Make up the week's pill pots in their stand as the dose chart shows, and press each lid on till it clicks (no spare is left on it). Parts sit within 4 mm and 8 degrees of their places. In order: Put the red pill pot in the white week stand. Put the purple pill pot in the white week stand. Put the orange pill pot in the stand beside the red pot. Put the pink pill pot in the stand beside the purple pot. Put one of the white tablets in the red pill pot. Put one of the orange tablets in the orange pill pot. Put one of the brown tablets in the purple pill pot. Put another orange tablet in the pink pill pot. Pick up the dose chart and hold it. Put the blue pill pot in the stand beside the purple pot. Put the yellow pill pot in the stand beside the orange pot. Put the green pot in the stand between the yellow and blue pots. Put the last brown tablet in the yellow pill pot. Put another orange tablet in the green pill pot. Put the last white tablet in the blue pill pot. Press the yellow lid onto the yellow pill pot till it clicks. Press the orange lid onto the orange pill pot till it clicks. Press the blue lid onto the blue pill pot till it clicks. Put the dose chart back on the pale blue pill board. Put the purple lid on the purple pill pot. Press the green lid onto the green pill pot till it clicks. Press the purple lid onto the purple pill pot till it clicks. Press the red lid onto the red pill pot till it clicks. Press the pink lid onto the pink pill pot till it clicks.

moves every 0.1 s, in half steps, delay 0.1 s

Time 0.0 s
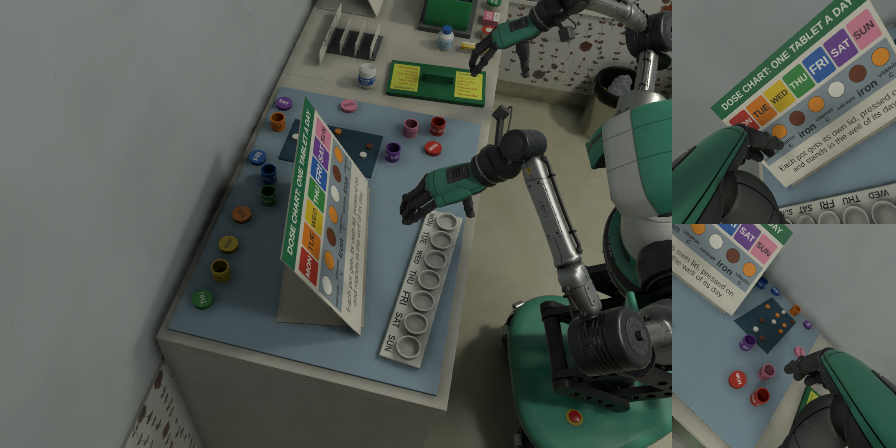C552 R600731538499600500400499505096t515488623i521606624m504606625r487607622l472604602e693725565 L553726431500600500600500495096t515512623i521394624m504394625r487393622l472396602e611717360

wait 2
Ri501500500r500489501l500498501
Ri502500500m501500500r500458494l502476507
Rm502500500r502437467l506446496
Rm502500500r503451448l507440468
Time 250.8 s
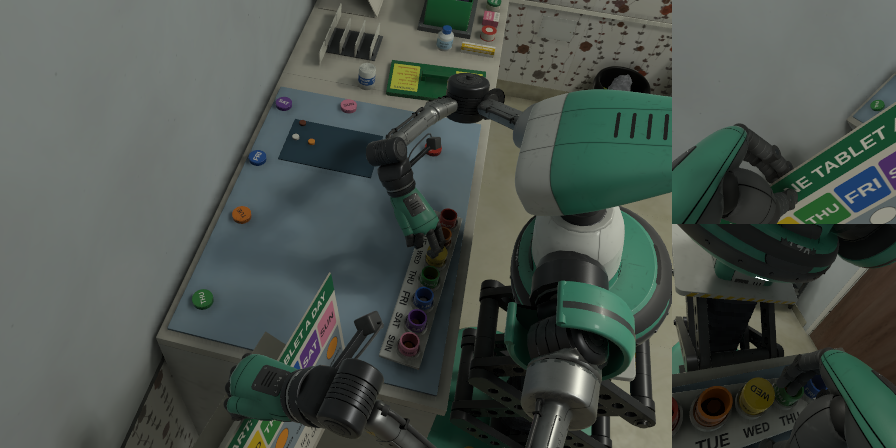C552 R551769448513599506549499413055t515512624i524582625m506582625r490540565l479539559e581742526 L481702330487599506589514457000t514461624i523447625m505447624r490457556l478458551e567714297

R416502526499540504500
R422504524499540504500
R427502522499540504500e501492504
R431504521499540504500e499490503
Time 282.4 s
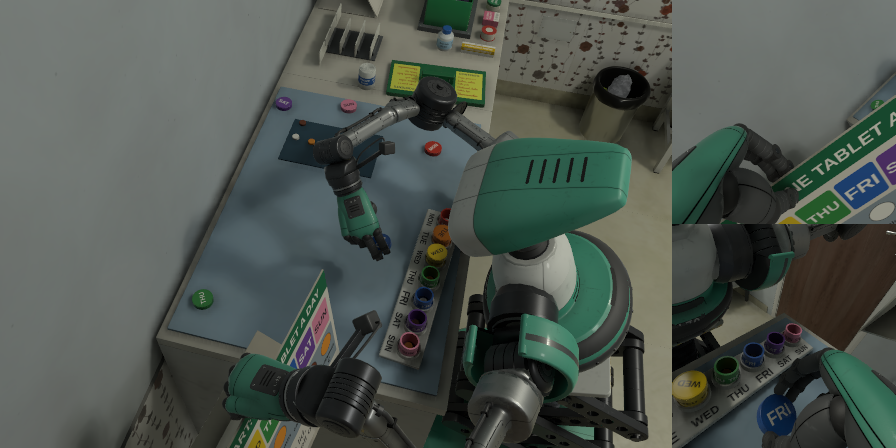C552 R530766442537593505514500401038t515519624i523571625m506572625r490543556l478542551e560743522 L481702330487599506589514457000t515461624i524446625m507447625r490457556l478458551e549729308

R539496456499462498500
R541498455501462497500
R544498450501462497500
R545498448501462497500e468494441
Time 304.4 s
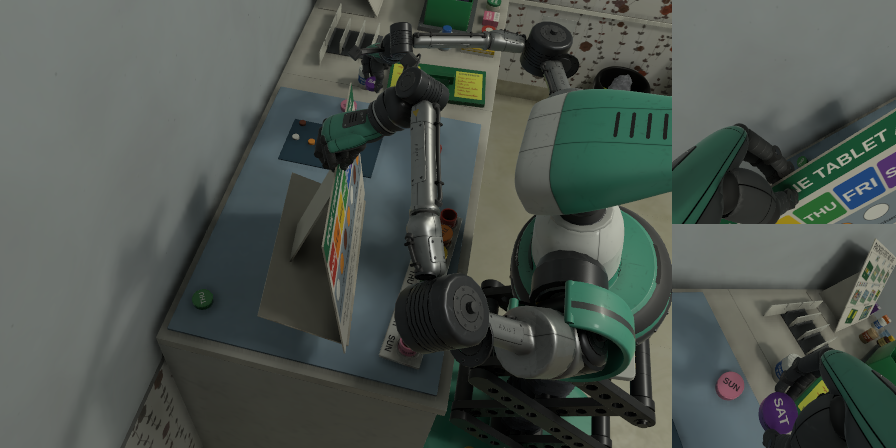C552 R530763566500600500470500596038t515521624i523574625m506574625r490543556l478542551e624720543 L507700436491600500599509488000t514462624i524448625m506448625r490457556l478458551e540681351

hold
hold
L509498524498498501500
L513500548498496501500
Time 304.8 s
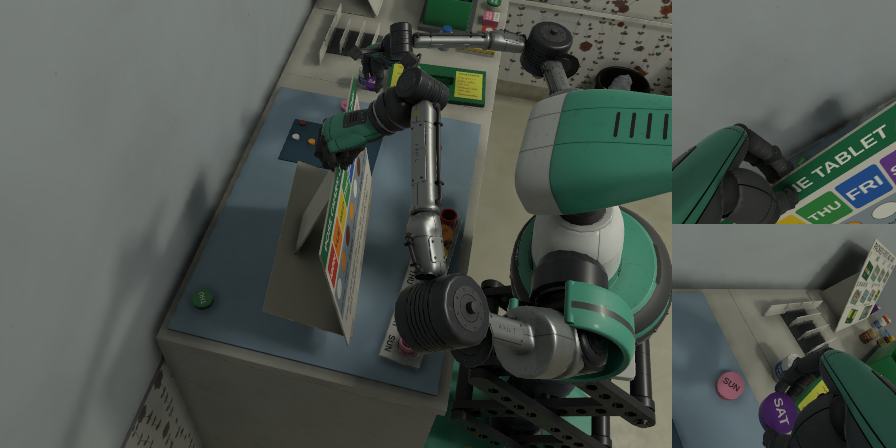C552 R530763566500600500470500596038t515521624i523574625m506574625r490543556l478542551e624720543 L507700436491600501599509488000t514462624i524448625m506447625r490457556l478458551e540681351

L515500558497496499500
L513498553
L513498542500498500500
L510500533e507492531
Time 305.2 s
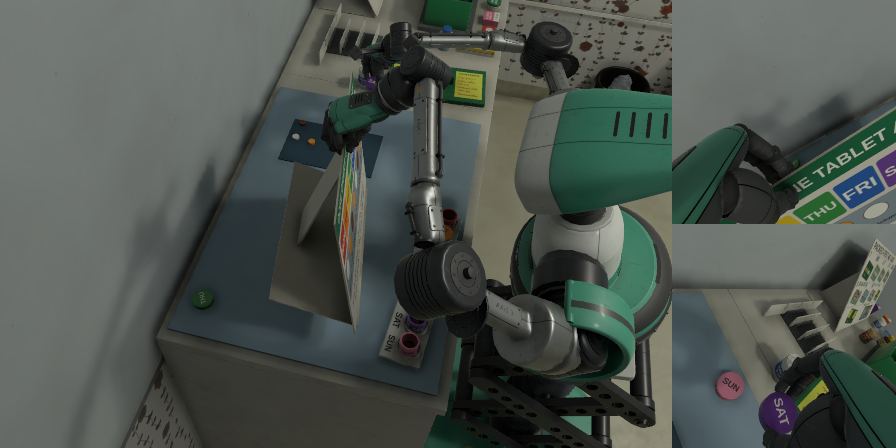C552 R530763566500600500470500596038t515521624i523574625m506574625r490543556l478542551e624720543 L510700447492600499599508491000t514462624i524448625m506448625r490457556l478458551e540679362

L507518519e503498514
L502538506
L499552498
L499554498
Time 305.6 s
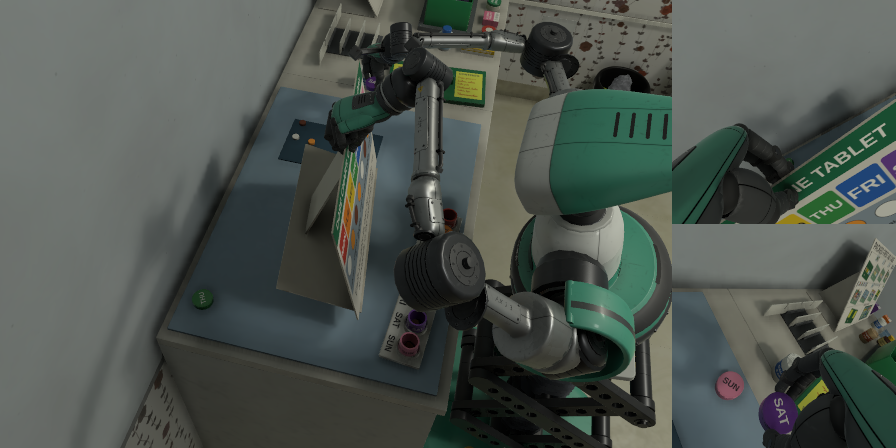C552 R530763566500600500470500596038t515521624i523574625m506574625r490543556l478542551e624720543 L511705451492600499599508491000t514462624i524448625m506447625r490457556l478458551e540679365

L501550497
L504542499
L502530499t501488496
L503528503
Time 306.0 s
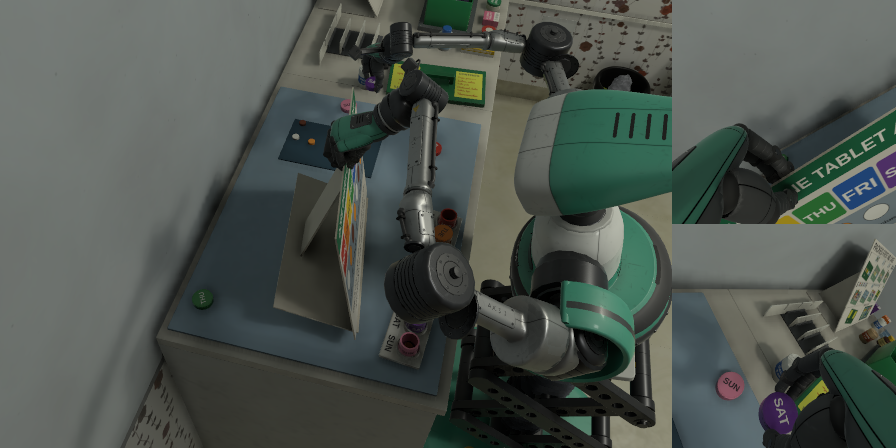C552 R530763565500600500470500596038t515521624i523574625m506574625r490543556l478542551e624720543 L511716450491600499599508491000t513461624i524448625m505448625r490457556l478458551e537683364

L502522506
L498518505499500498500e498502501
Rt500509499m501495499 L474514503498500490500e495508504
L450516503499500479500e489518510
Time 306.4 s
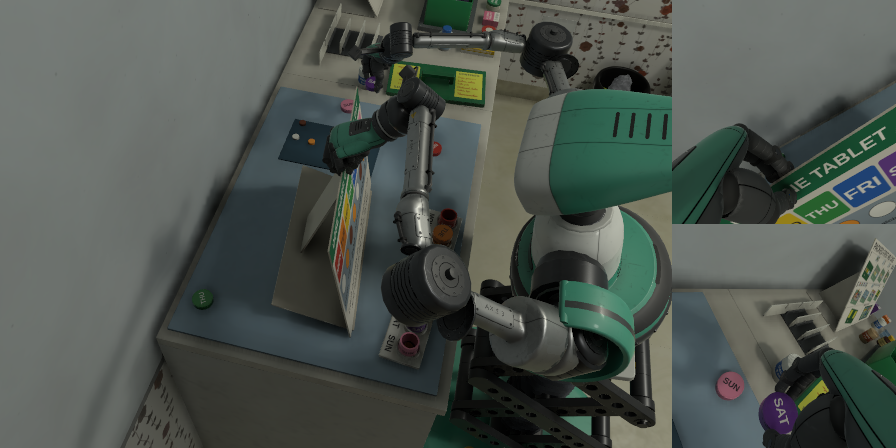C552 R530763566500600500470500596038t515521624i523574625m506574625r490543556l478542551e624720543 L510719451492600499599507491000t513461624i524448625m505447625r490457556l478458551e536684363

L434522505499500473500t504489496m500507496
L429528505498500471500
L435530502497500474500
L445530501498500477500
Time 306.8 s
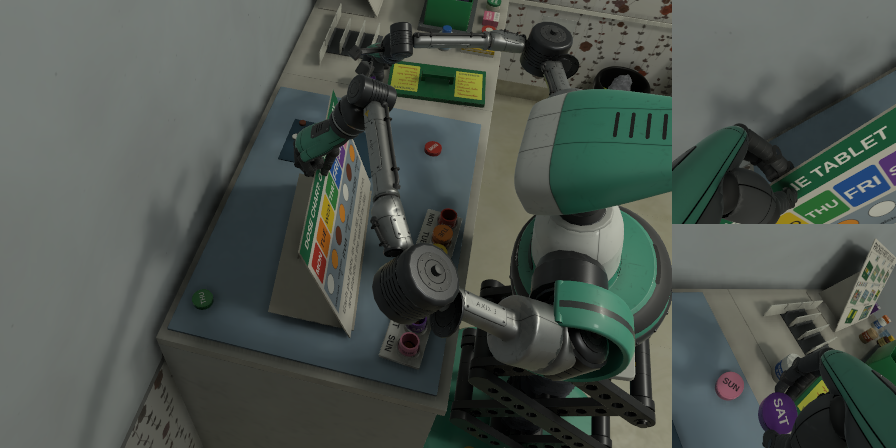C552 R530763566500600500470500596038t515521624i523573625m507574625r490543556l478542551e624720543 L497723452512599498599488492000t515460624i524447625m506446625r490457556l478458551e534689367

L460526500498500482500
L474524499500500487500t501493498i499505498m500506497
L488516496500500494500t500498499i500502499m500502499
L497510497t500501500i499500500m499500500
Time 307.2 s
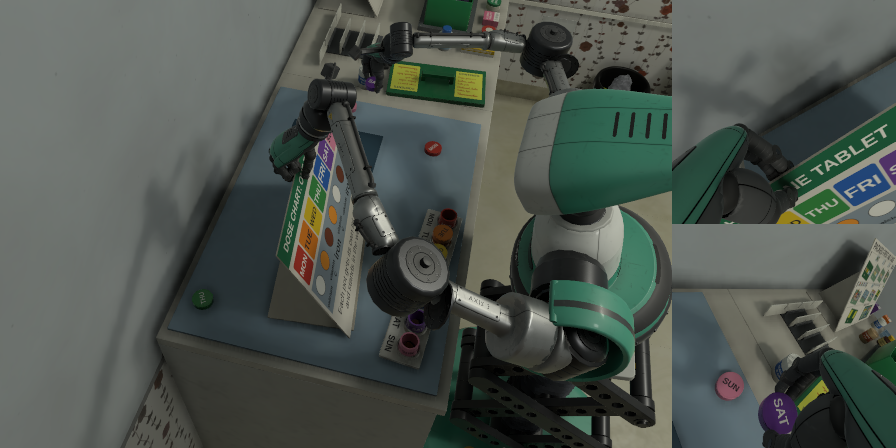C552 R530763566500600500470500596038t515521624i523573625m507574625r490543556l478542551e624720543 L489727452523597497597477492000t515460623i524446625m507446625r490457556l478458551e532694373

Lt499502500i499499500m499499500
Lt499502500i500498500m500499500
Lt500503500i500498500m500498500
Lt500506500i500493499m500494499r500501501l500501501
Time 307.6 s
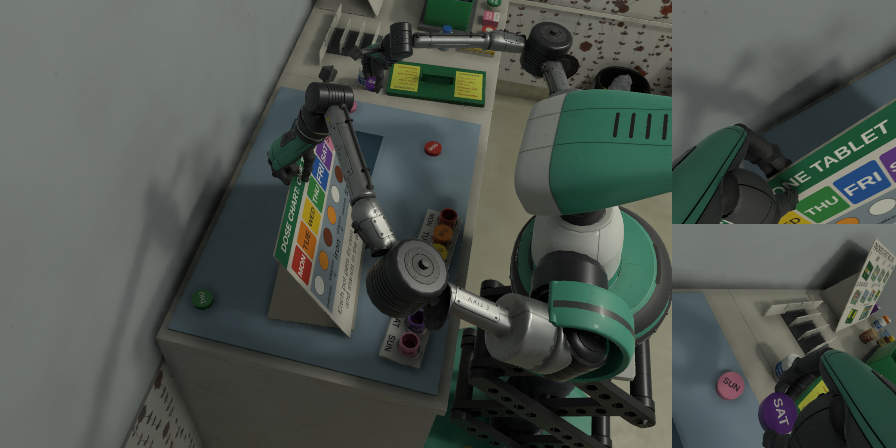C552 R530763566500600500470500596038t515521624i523573625m507574625r490543556l478542551e624720543 L489728452523597497597477492003t515462624i524444626m506443626r490457556l478458551e532695373

Lt500511500i500488499m500488499r500503503l500500503
Lt500509501i500487499m500488499r500502506l500501503
Rt501510499 L502498499i500490500m501491500r500501504l501502506
Li500497500m500498500r500500503
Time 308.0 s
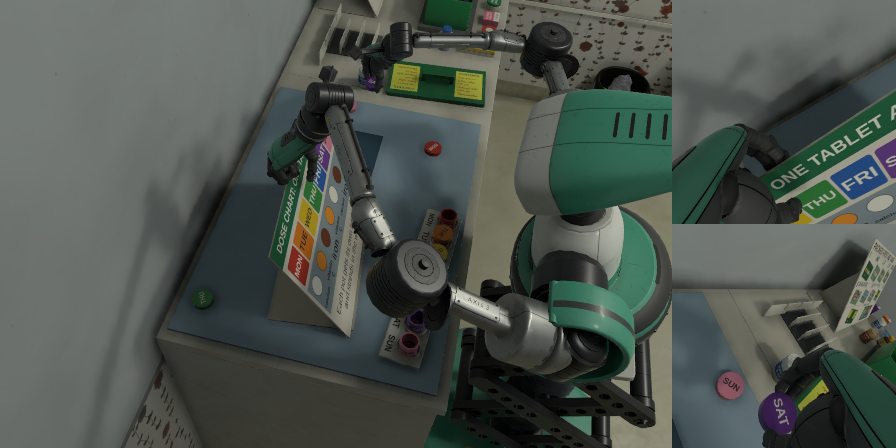C552 R530763566500600500470500596038t515521624i523573625m507574625r490543556l478542551e624720543 L489728452523597497597477492026t515472624i524431625m506431625r490460560l478459554e532695373

Li500502501m500502501r500500502l500500503
Li500504501m500504501r500500502l500500502
Lm500503500r500500502
Rt501510498 Li500502500r500500502
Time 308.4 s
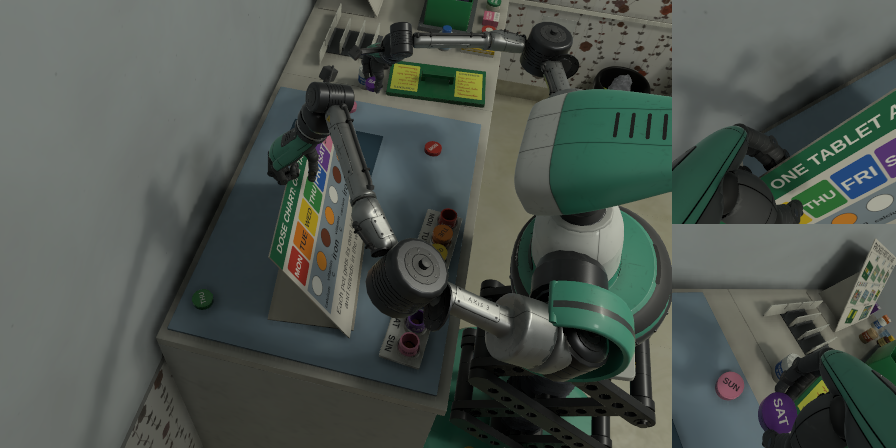C552 R530763566500600500470500596038t515521625i523573625m507574625r490543556l478542551e624720543 L489728452523597497597477492027t515473625i524431626m506431626r490460563l478460558e532695373

Rt501509498i499496500 L500496500t500503500i500498500m500498500r500500502
L492484501t500508500i500492500m500492500
L484470502t500509500i500491500m500491500
L477460502
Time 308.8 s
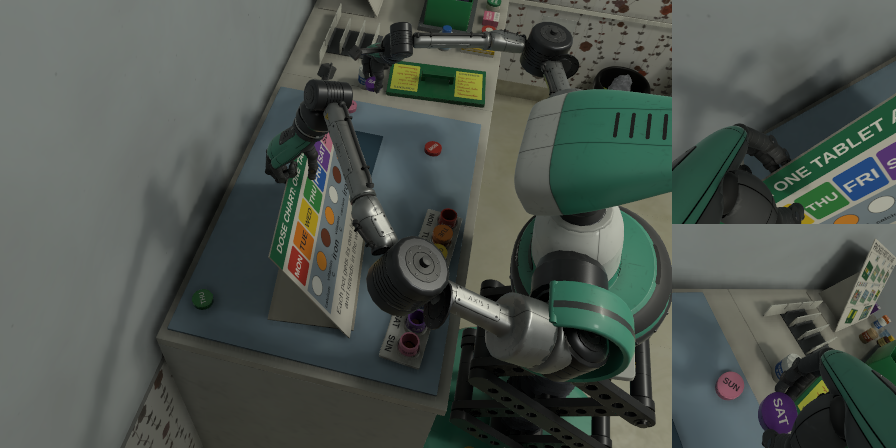C552 R530763566500600500470500596039t515521624i523574625m507574625r490543556l478542551e624720543 L488726452523597497597476492036t515478625i524427626m506428625r490460566l479461559e532694374

L475458501
L477462500
L481468501
L490480502
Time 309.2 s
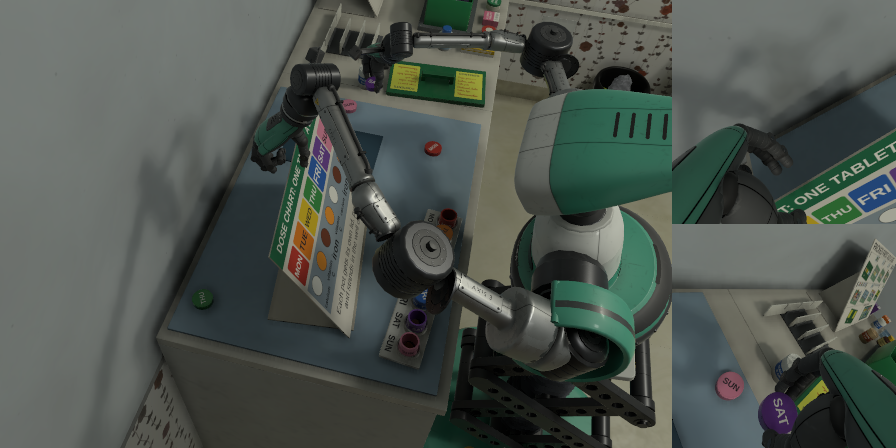C552 R530763566500600500470500596039t515521624i523574626m507574625r490543556l478542551e624720543 L483718452524597497597476492044t515483625i524423626m506423625r490460566l479461559e534692380

hold
hold
hold
hold
L488496468501512502500t500502500i500498500m500498500e493492464
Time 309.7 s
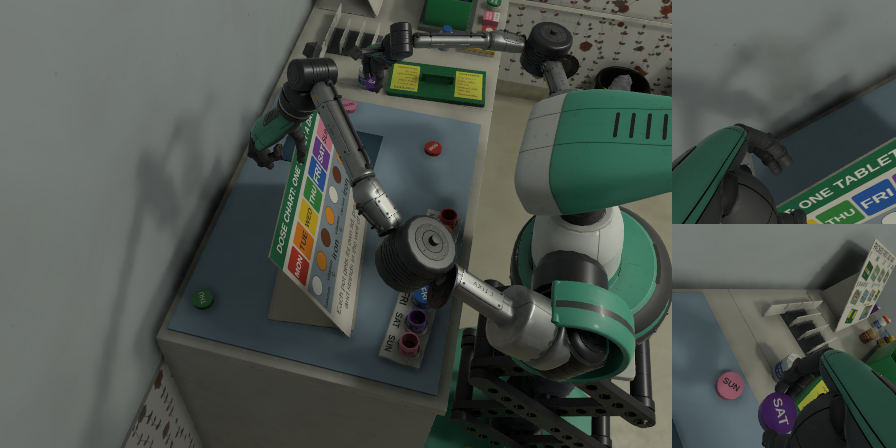C552 R530763566500600500470500596039t515521624i523574626m507574625r490543556l478542551e624720543 L482716453523597497597477492044t515483625i524423626m506423625r490460566l479461559e535692382

L474494439501524502500t500506500i500495500m500495500
L456496427501534504500
L442506434502538506500
L431518446502538506500
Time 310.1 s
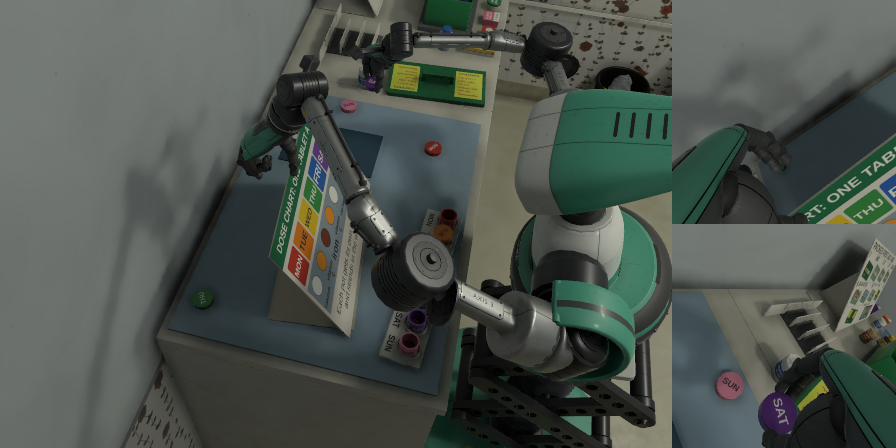C552 R530763566500600500470500596039t515521624i523574626m507574625r490543556l478542551e624720543 L478715445522597495596478481051t515486625i524420626m506420625r490460566l479461559e533692372

L427532458504538505500
L423550464505534507500
L421564465505528509500
L426578465506518511500
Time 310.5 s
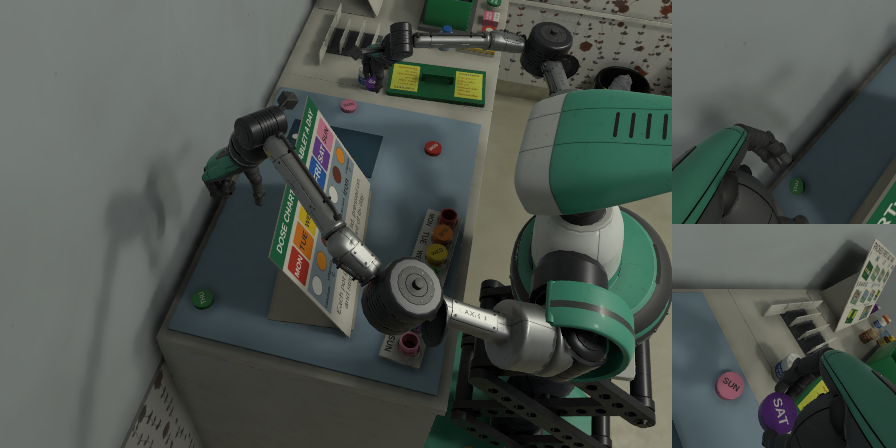C552 R530763566500600500470500596039t515521624i523574626m507574625r490543556l478542551e624720543 L461722433515599491586483452055t514488625i524418626m506418625r490460566l479461559e529699367

L436590470506508511500e487544475
L447598472506504511500
L459602475507504508500
L468606476507508508500
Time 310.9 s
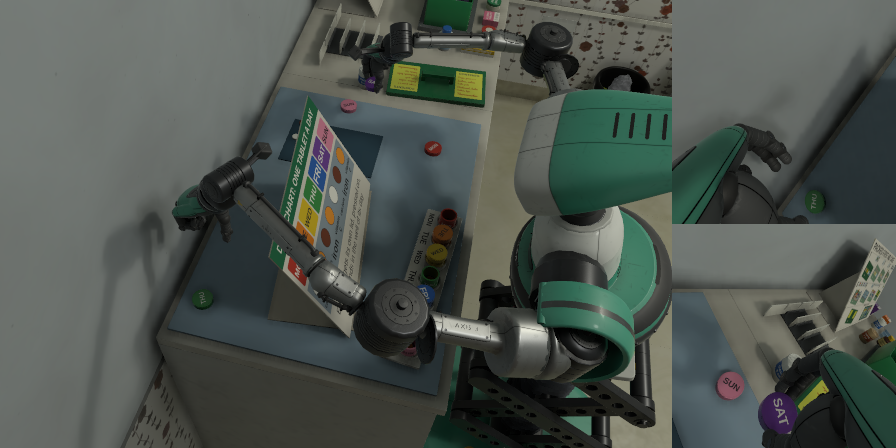C552 R530763566500600500470500596039t515521624i523574626m507574625r490543556l478542551e624720543 L448738427508599493582490444055t514488625i524418626m506418625r490460566l479461559e526708363

L472606476507512508500
L477600478505514507500
L480592480504514505500e500544487
L485580482504512505500
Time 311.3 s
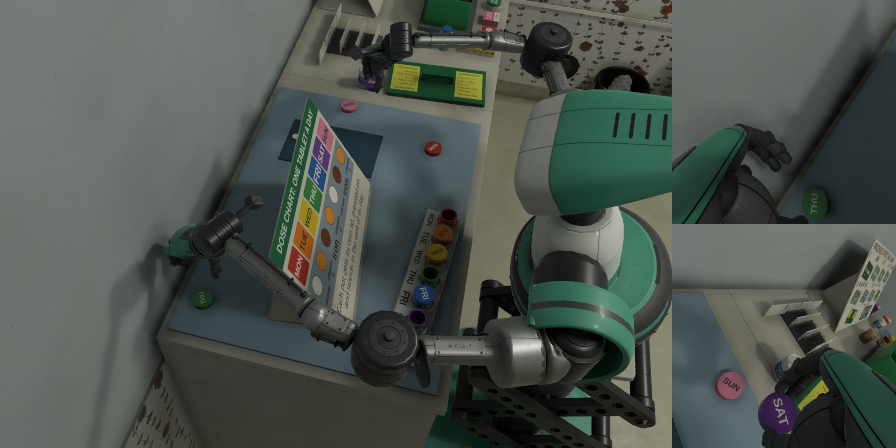C552 R530763566500600500470500596039t515521624i523574626m507574625r490543556l478542551e624720543 L441760422503600498579496438055t514488625i524418626m506418625r490460566l479461559e525721357

L491562486503508503500
L495536493
L497512499500502500500
hold
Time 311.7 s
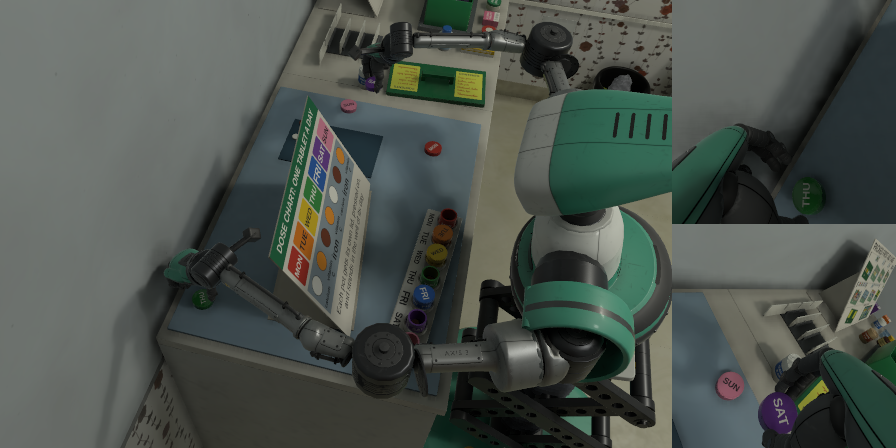C552 R530763566500600500470500596039t515521624i523574626m507574625r490543556l478542551e624720543 L438776419500600500574500432055t514488625i524418626m506418625r490460566l479461559e525727356

hold
L499514498
L497530499501500502500
L497540499
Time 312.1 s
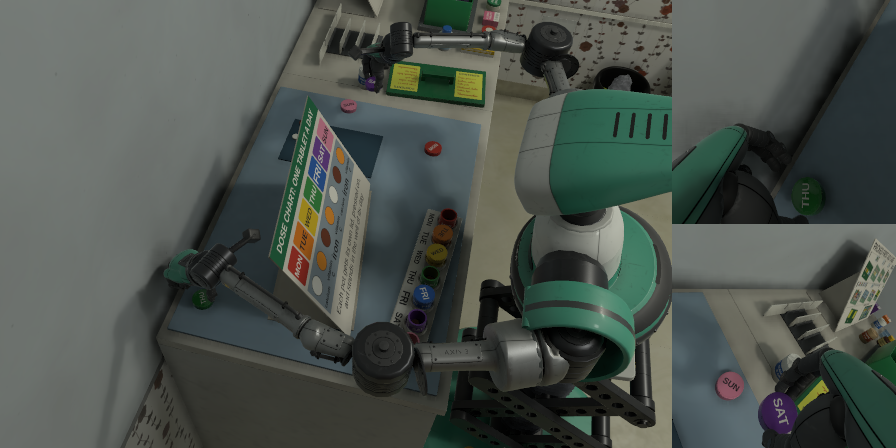C552 R530763566500600500470500596039t515521624i523574626m507574625r490543556l478542551e624720543 L438777419500600499573500432055t514488625i524418626m506418625r490460566l479461559e525728356

L499538498
L500532500
L502524499t501496500i500503500m500503500
L500514500t501494500i500508500m500508500
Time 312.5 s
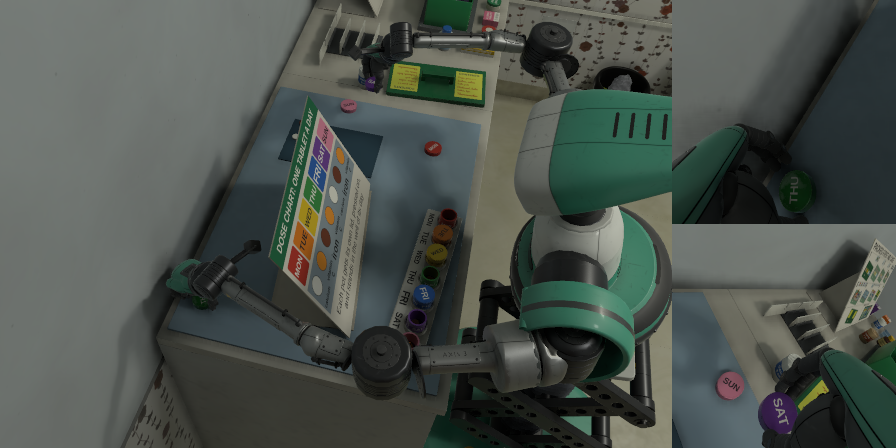C552 R530763566500600500470500596039t515521624i523574626m507574625r490543556l478542551e624720543 L437785419500600500573500432055t514488625i524418626m506418625r490460566l479461559e525732357

L500508500t500494500i500505500m500505500
L501502502502500499500t500495500i500506500m500505500
Lt500496500i500504500m500504500
Lt500496500
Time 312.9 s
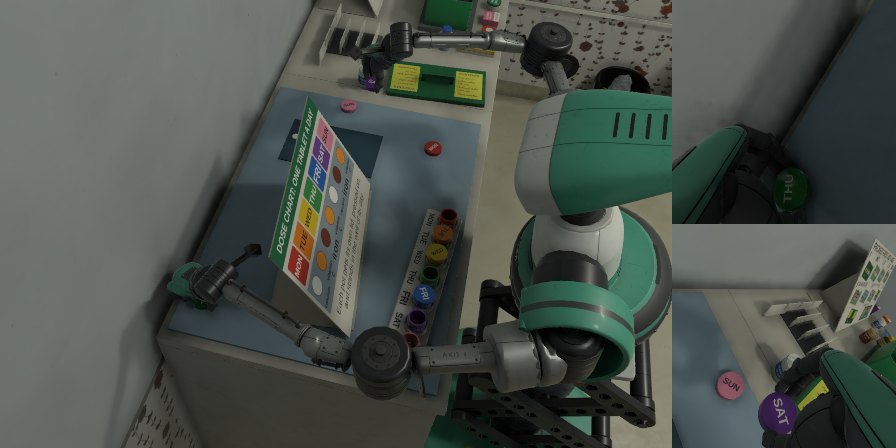C552 R530763566500600500470500596039t515521624i523574626m507574625r490543556l478542551e624720543 L437787419500600500573500432042t515482625i524425626m506425625r490460566l479461559e525733357

Lt500497499m500501499
Lt500492499i499504499m500503499r500500499l500500499
Lt501486497i499507498m500505498r500500497l501500497
Lt501486497i499508498m500506498
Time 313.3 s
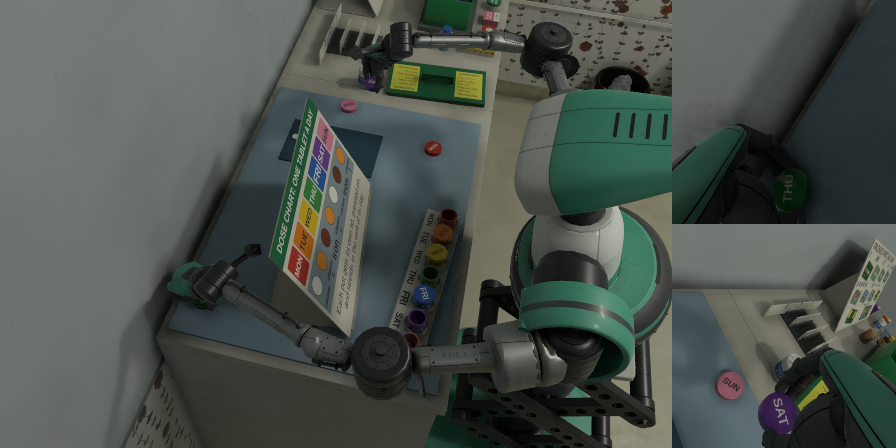C552 R530763566500600500470500596039t515521624i523574626m507574625r490543556l478542551e624720543 L437787419500600501573500432039t515481624i524427626m506427625r490460565l479461559e525733357

Lt501485497i499508498m500507498r500500497l501499497
Lr500500497
Ll500500498
L500496500i499508499r500500497l500500498
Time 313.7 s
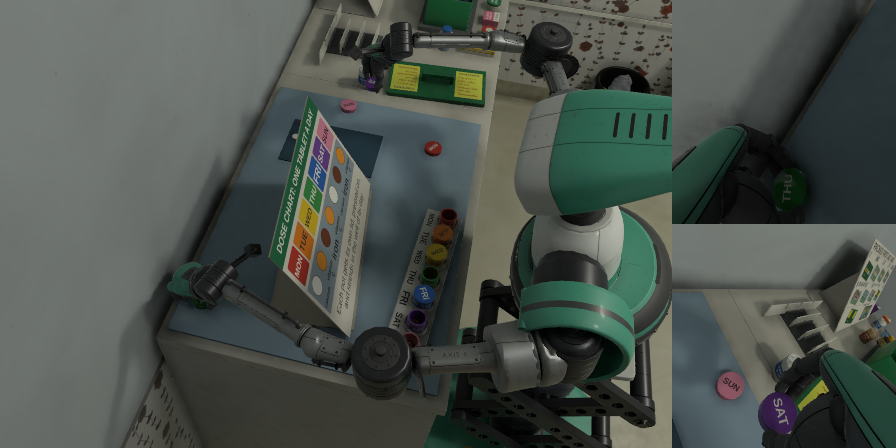C552 R530763566500600500470500596039t515521624i523574626m507574625r490543556l478542551e624720543 L437787419500600500573500432037t515480624i524428625m506427625r490460561l479460555e525733357

L500476500
L501452496r500499497l500499498
L498428482498506501500
L494420462498512501500t502486498l500499498e500462483
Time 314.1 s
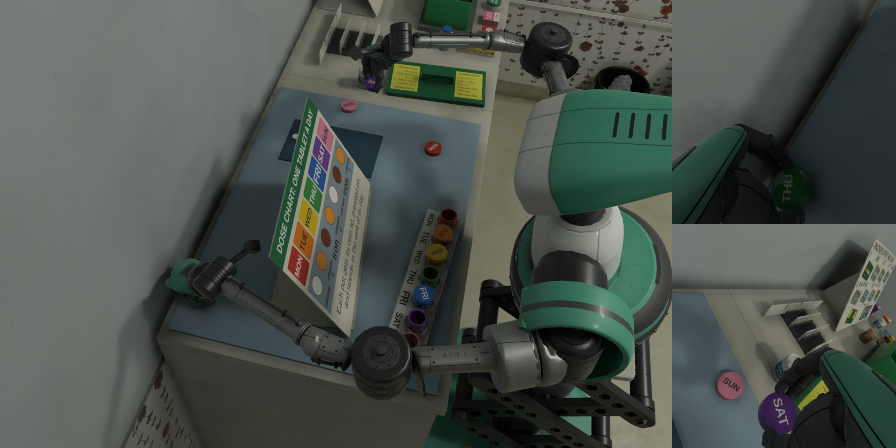C552 R530763566500600500470500596039t515521624i523574626m507574625r490543556l478542551e624720543 L437782419500600501573501432037t515480624i524428626m506427625r490460558l479459553e525731356

L490442431499518503500t502487498r500499499
Rt500510499i500495499m499495499 L490474403499522503500
L504496390498524501500t502488498i499507499m500505499r499499499
L524498391497528503500r499499499
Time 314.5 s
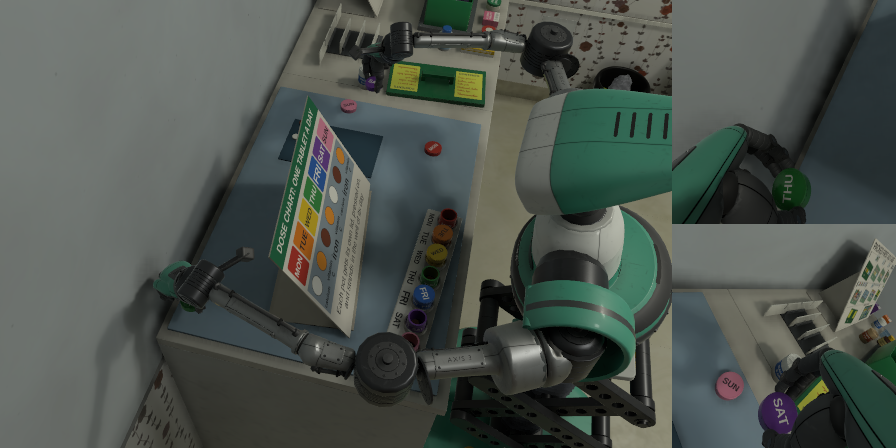C552 R530763566500600500470500596038t515521624i523574625m507574625r490543556l478542551e624720543 L435771406498600499565501424037t515480624i524428626m506428625r490459557l478458551e526727350

L549498401497532503500t501489498i499506499r499498499
Rt500509498i500496499m500496499 L567498414499536503500t501490498e539504403
Rt500508498i500497499 L578500433499538503500m500504499
Rt500507498 L581500449498540501500
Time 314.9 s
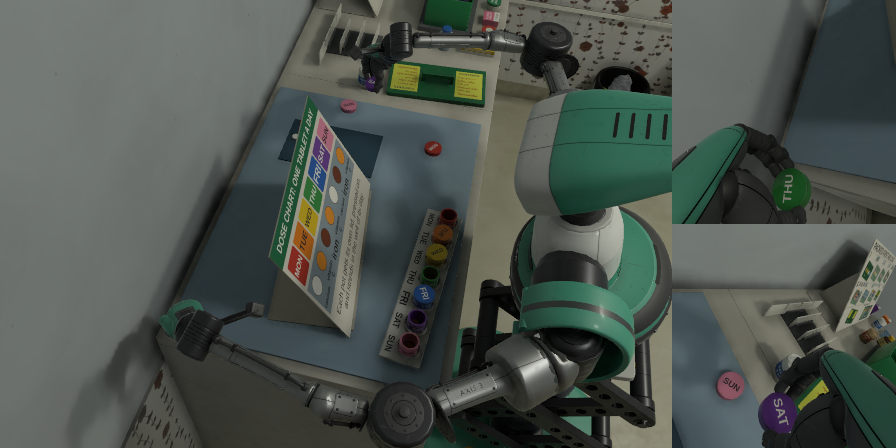C552 R530763566500600500470500596038t515521625i524573625m506574625r490543556l478542551e624720543 L444771385495600498546501411038t515480624i524428626m506427625r490457556l478458551e532729331

Rt500508499l500500501 L580500462498540501500
Rt500510499i499496500 L574500471498540501500t500489498m500505499
L572500480501540502500t500488498
Rt500510498i499495499m500495498l501500500 L571500485501540502500
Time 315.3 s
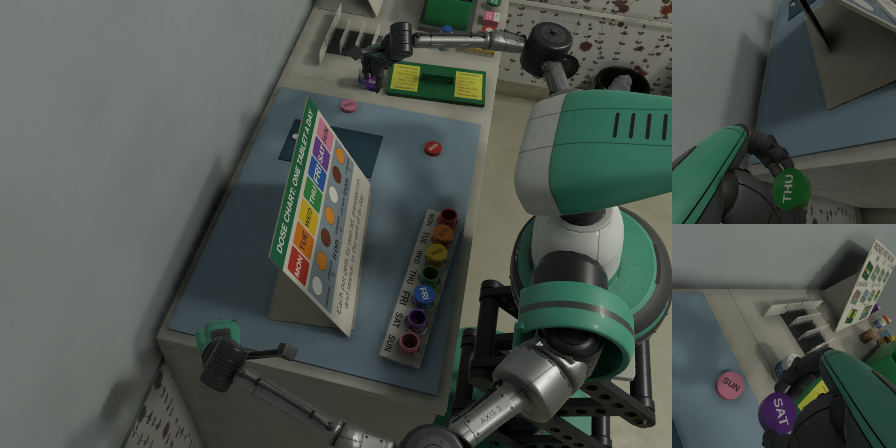C552 R530763566500600500470500596039t515521624i524573625m506574625r490543556l478542551e624720543 L458771376492600498522500403038t515480624i524428626m506427625r490457556l478458551e541730317

Rm500495499 L569500490500540500500
L566500493500540500500e522494477
L563500498500540500500
L562498501500538500500t502489499
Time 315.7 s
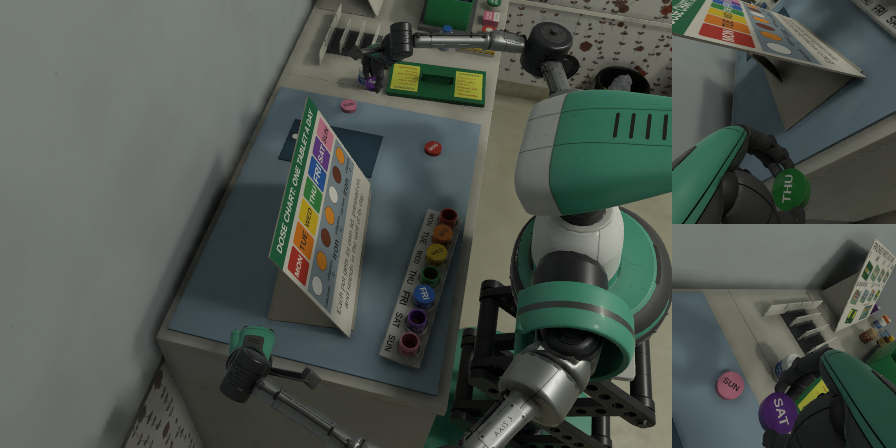C552 R530763566500600500470500596038t515521624i524573625m506574625r489543556l478542551e624720543 L472770373489599501493500400038t515480624i524428626m506427625r490457556l478458551e547730310

L563498505500538500500
L562498507501540502500
L560498508503540501500t501490498m500504499
L562498512503540501500t500492498i500505499m500503499
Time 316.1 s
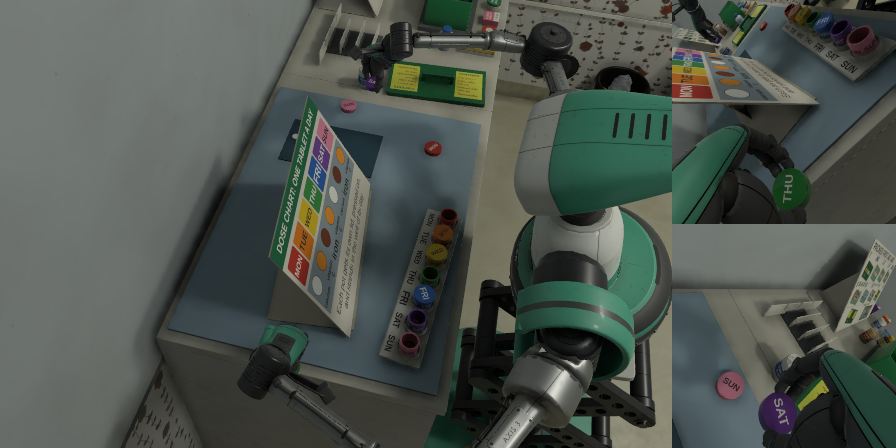C552 R530763566500600500470500596038t515521624i524573625m506574625r489543556l478542551e624720543 L487770373488599505462500407038t515480625i524428626m506427625r490457556l478458551e550730307

L563496515501540502500t500493499
L562494518501540502500r500500501l500500501
L563494522502538499500t501490498i499505499m500504499
L567494527502538499500t501489498i499505499
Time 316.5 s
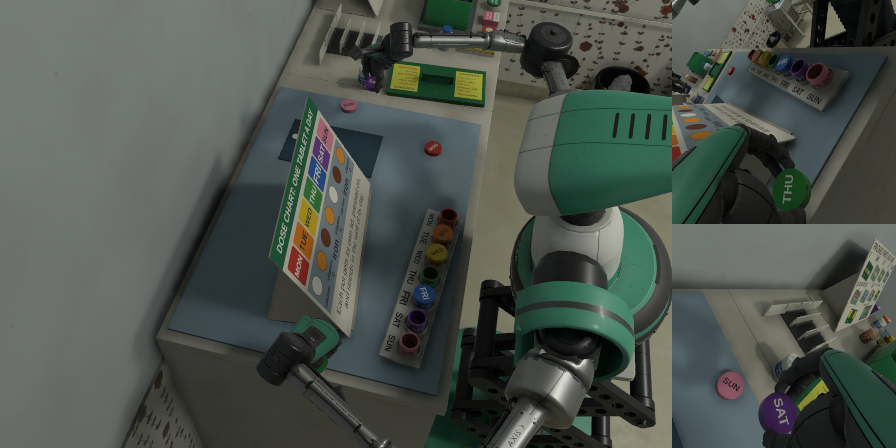C552 R530763566500600500470500596038t515521624i524573625m506574625r489543556l478542551e624720543 L498770376487599509440499420038t515481624i524428626m506427625r490457556l478458551e553730305

L571494532503538501500r500500499l500500499e500494500
L574494539503538501500t501489498i499506499
L581494552504538501500t501488498m500505499
L585494563504536501500
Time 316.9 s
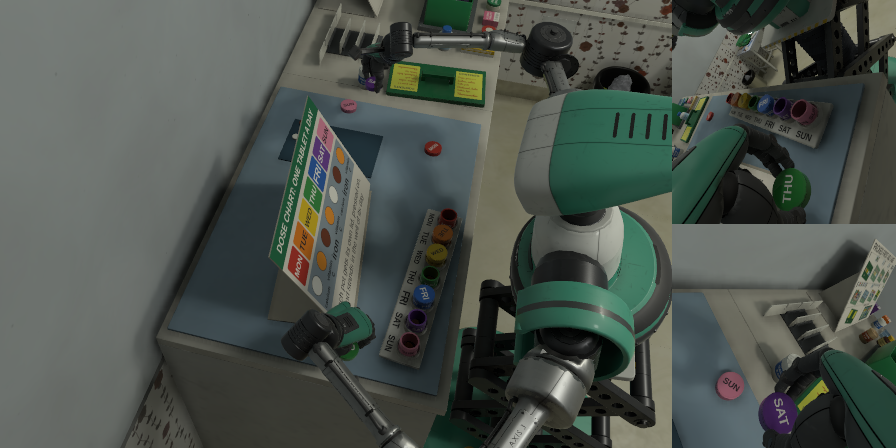C552 R530763566500600500470500596038t515521624i524573625m506574625r489543556l478542551e624720543 L515768383489598514418499443038t515480624i524428626m506427625r490457556l478458551e553729305

L584494572505530502500
L581496577505524502500
L579498582506518500500e462506537
L575498583506512500500t501489498e460504542
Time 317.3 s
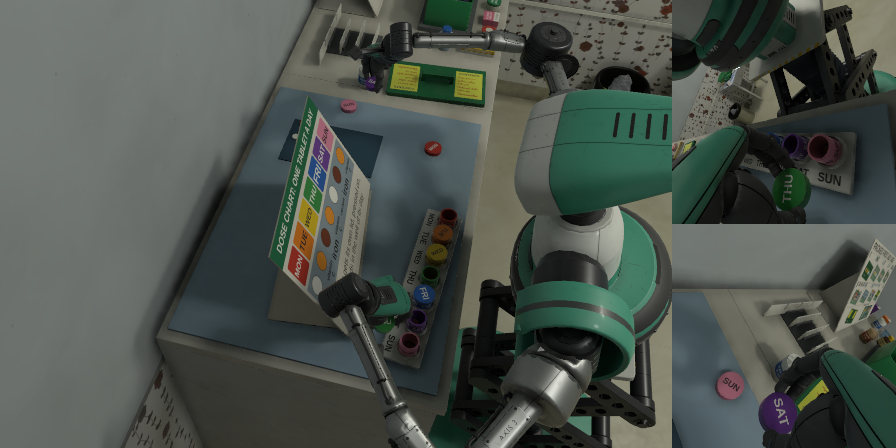C552 R530763566500600500470500596038t515521624i524573625m506574625r489543556l478542551e624720543 L532767398491598519407499463038t515480624i524428626m506427625r490457556l478458551e548731310

L570500587504508501500e455508553
L566500589504506501500e452510562
L561500586e456510565
L554502578504500501500e462508565
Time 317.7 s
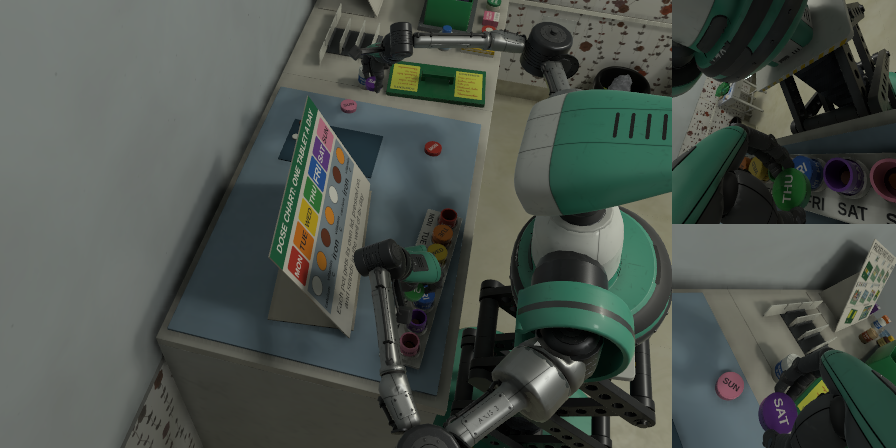C552 R530763566500600500470500596038t515521624i524573625m506574625r489543556l478542551e624720543 L546767414492597522405499469038t515480624i524428626m506427625r490457556l478458551e538732321

L546502566504500501500e470504558
L534502552
L517500530
L506498511502500499500
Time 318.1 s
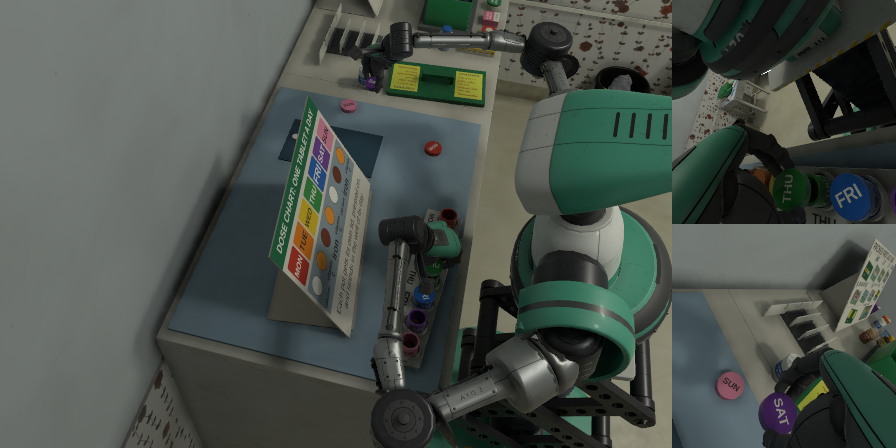C552 R530763566500600500470500596038t515521624i524573625m506574625r489543556l478542551e624720543 L557768430492597523404499471038t515480624i524428626m506427625r490457556l478458551e531733334

L501498502
hold
L500500500
hold
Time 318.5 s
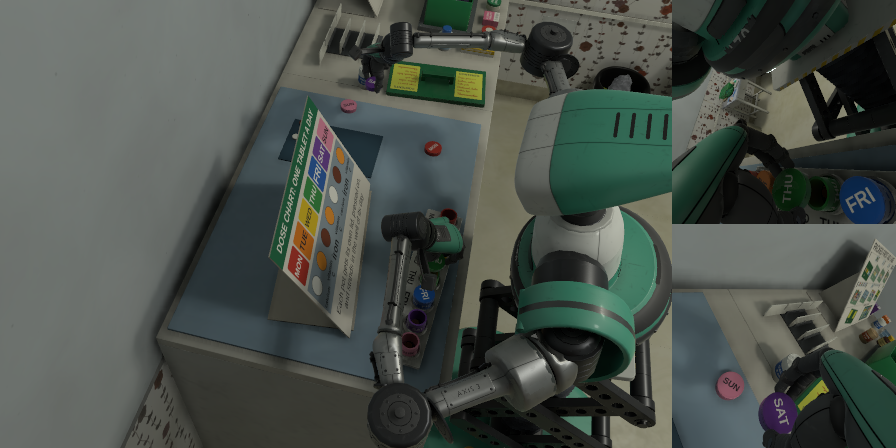C552 R530763566500600500470500596038t515521624i524573625m506574625r489543556l478542551e624720543 L558768432492597524404500471038t515480624i524428626m506427625r490457556l478458551e530734335

hold
L500500500
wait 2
L500510494502500499500
L500518487
L498522484501500497500
L499522485t502490499
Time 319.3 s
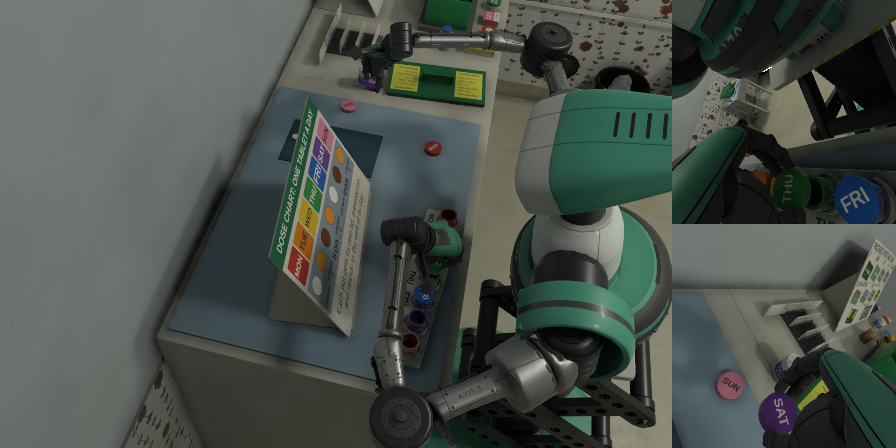C552 R530763566500600500470500596038t515521624i524573625m506574625r489543556l478542551e624720543 L558770431493597525404500470038t515480624i524428626m506427625r490457556l478458551e532735333

L500522489
L501518496500502500500
L500512500
L501508502t500491498i499505499m500503499
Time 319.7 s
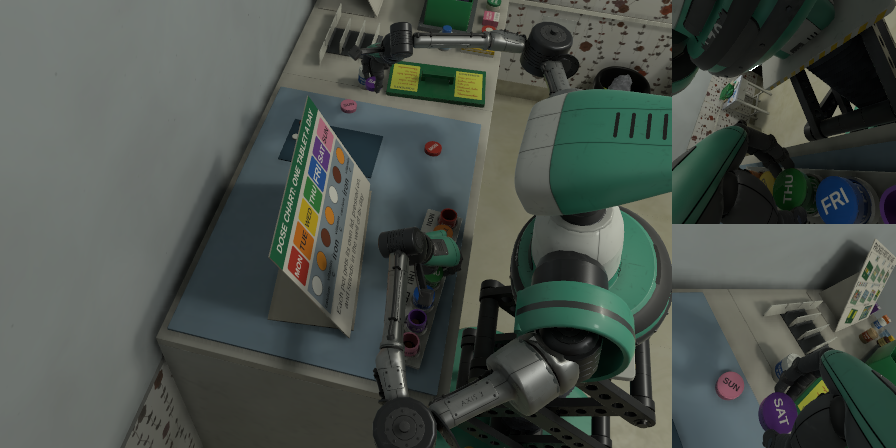C552 R530763566500600500470500596038t515521624i524573625m506574625r489543556l478542551e624720543 L558774429494597525404502471038t516481625i524428626m506428625r490457556l478458551e533737331

L499504503
L498502505l501500500
Rt502510498m500494498 L498500507t501490499
L500500506t501488498i499506499m500505499
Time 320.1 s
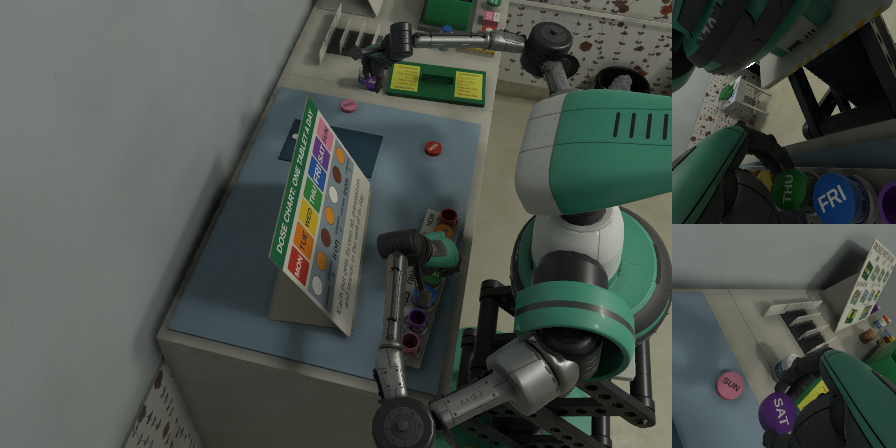C552 R530763566500600500470500596038t515521624i524573625m506574625r489543556l478542551e624720543 L558776429494597525404502471038t515481624i524428626m506428625r490457556l478458551e533738331

L499500504t501487498i499507499
L499500503t501488498
L499502503497500499500
Rt499511498m501495499 L499502503495500498500t501490499i499506499
